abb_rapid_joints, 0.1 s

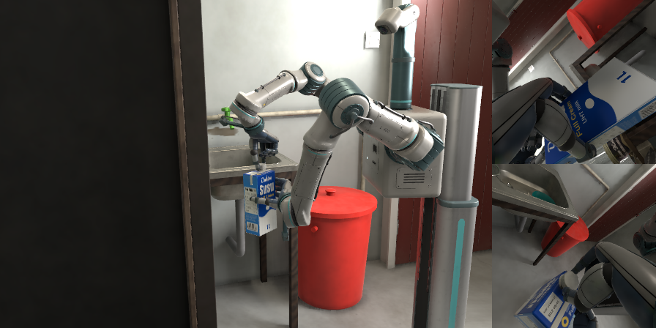R joints 129 0 54 74 14 -145 -130, 475 -26 91, -2 2 -100, -50 -86 -1, 9, tips 15 27 121, 15 67 123, 7 34 82, -8 30 74, -17 31 66. L joints 127 28 12 122 -116 76 -105, 465 10 1, 77 -64 0, 64 77 0, 85, tips 16 7 122, 22 -95 122, 5 -91 123, -12 -91 120, -28 -91 103. Torso joints 609. Camera 486 1284 406, 3 -97 -23, -100 -2 -3
T_ROB_R: MoveAbsJ [129.3,0.2,53.8,73.8,14.1,-144.6,-129.7], vmax, fine, tool0;
T_ROB_R: g_MoveTo 8.7;
T_ROB_R: Set_thumb [15.1,26.6,121.4];
T_ROB_R: Set_index [15.3,66.6,122.7];
T_ROB_R: Set_middle [6.6,33.9,82.2];
T_ROB_R: Set_ring [-8.1,30.3,74.1];
T_ROB_R: Set_little [-16.8,30.6,65.6];
T_ROB_L: MoveAbsJ [127.4,28.4,11.6,122.4,-116.5,75.7,-105.4], vmax, fine, tool0;
T_ROB_L: g_MoveTo 84.7;
T_ROB_L: Set_thumb [15.7,6.7,122.4];
T_ROB_L: Set_index [21.6,-95.1,121.5];
T_ROB_L: Set_middle [4.8,-90.9,123.1];
T_ROB_L: Set_ring [-12.2,-91.3,120.0];
T_ROB_L: Set_little [-27.9,-91.4,103.2];
Set_torso [608.9];

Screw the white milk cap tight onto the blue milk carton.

T_ROB_R: MoveAbsJ [129.5,-0.4,52.4,72.8,16.0,-144.1,-128.3], vmax, fine, tool0;
T_ROB_R: g_MoveTo 0.0;
T_ROB_R: Set_thumb [21.0,66.9,99.6];
T_ROB_R: Set_index [24.1,22.6,101.7];
T_ROB_R: Set_middle [6.6,32.9,78.2];
T_ROB_R: Set_ring [-8.1,29.3,70.1];
T_ROB_R: Set_little [-15.9,29.6,61.6];
T_ROB_L: MoveAbsJ [127.6,28.4,11.6,122.6,-116.5,75.6,-105.6], vmax, fine, tool0;
T_ROB_L: g_MoveTo 69.5;
T_ROB_L: Set_thumb [9.7,-40.4,118.4];
T_ROB_L: Set_index [21.1,-77.6,123.6];
T_ROB_L: Set_middle [4.6,-76.9,121.9];
T_ROB_L: Set_ring [-12.2,-87.2,120.0];
T_ROB_L: Set_little [-27.9,-93.0,102.3];
